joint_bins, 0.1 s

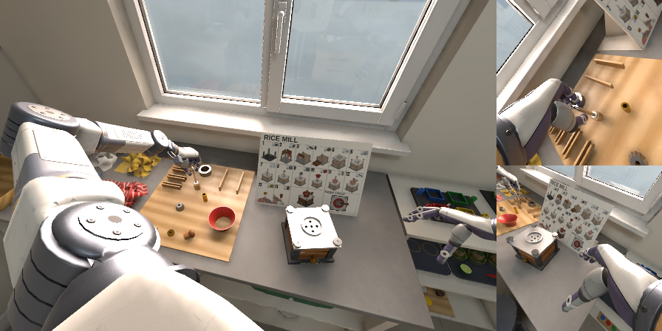R joints 54 21 -39 59 82 -78 -26, 632 -102 223, -34 26 -90, 61 79 0, 96, tips 15 -12 123, 21 106 124, 4 106 125, -13 107 122, -28 104 102. L joints 46 89 -88 73 146 -19 -58, 418 652 119, 0 -1 -100, -100 1 0, 8, tips 15 -30 124, 15 -63 125, 6 -43 74, -10 -40 66, -21 -39 59. Torso joints 888. Base. Camera 111 56 754, 53 49 -69, 68 -74 0

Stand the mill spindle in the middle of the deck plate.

128 128 128 128 128 128 128 255 128 128 128 128 128 128 128 128 128 128 128 128 128 128 128 127 127 129 125 134 123 118 22 128 128 128 128 128 128 128 128 128 128 128 128 128 128 128 128 128 128 128
